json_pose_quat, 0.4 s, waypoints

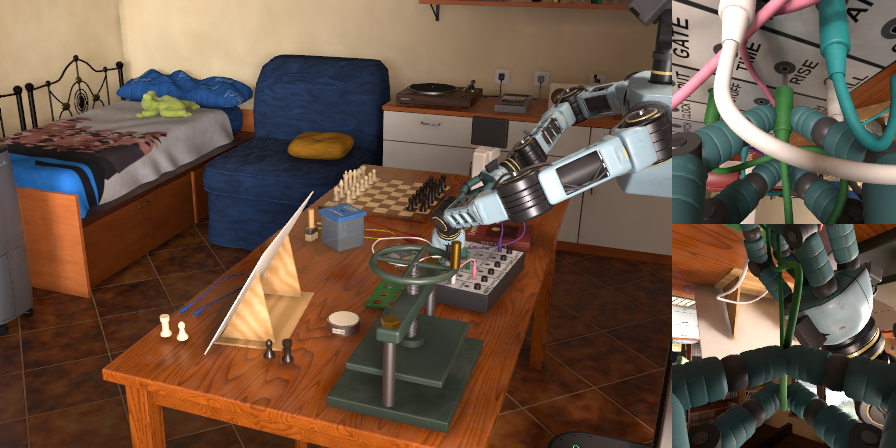R 479 4 1001, 61 61 -50, -71 71 0, 0, tips 19 -5 109, 19 7 109, -19 7 129, -19 -7 129. L 516 22 863, 13 -66 -74, 97 23 -3, 5, tips 18 10 130, 19 -11 130, -19 -6 132, -19 4 132. Base. Camera 124 1833 1650, 34 -87 -36, -93 -36 0
{"right": {"position": [0.479, 0.004, 1.001], "rotation": [0.462, -0.331, 0.800, 0.192], "gripper": 0.000, "thumb": [0.019, -0.005, 0.109], "index": [0.019, 0.007, 0.109], "middle": [-0.019, 0.007, 0.129], "ring": [-0.019, -0.007, 0.129]}, "left": {"position": [0.516, 0.022, 0.863], "rotation": [0.273, 0.576, 0.735, -0.232], "gripper": 0.005, "thumb": [0.018, 0.010, 0.130], "index": [0.019, -0.011, 0.130], "middle": [-0.019, -0.006, 0.132], "ring": [-0.019, 0.004, 0.132]}, "base": [0.000, 0.000, 0.000]}

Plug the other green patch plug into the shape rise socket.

{"right": {"position": [0.478, 0.004, 0.992], "thumb": [0.019, 0.008, 0.098], "index": [0.019, -0.013, 0.088], "middle": [-0.019, 0.003, 0.128], "ring": [-0.019, -0.003, 0.128]}, "left": {"position": [0.515, 0.022, 0.853], "rotation": [0.274, 0.572, 0.738, -0.231], "gripper": 0.000, "thumb": [0.018, -0.004, 0.123], "index": [0.019, 0.012, 0.118], "middle": [-0.019, 0.020, 0.116], "ring": [-0.019, -0.023, 0.115]}}
